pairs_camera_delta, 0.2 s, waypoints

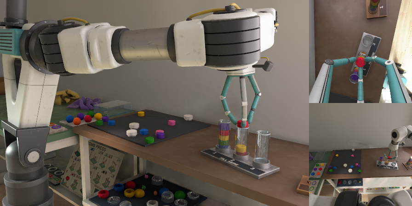R 267 56 971, 11 96 25, -91 19 -36, 29, tips 0 -22 200, 18 11 199, -18 11 200. Base. Camera 388, 0 -98 -21

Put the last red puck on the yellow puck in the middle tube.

position x=+1 y=-1 z=-1 grip=+4 thumb thumb_x=+0 thumb_y=-3 thumb_z=+0 index index_x=+1 index_y=+1 index_z=+0 middle middle_x=-1 middle_y=+1 middle_z=+0 | base forward=+0 left=+0 turn_left=+0.0
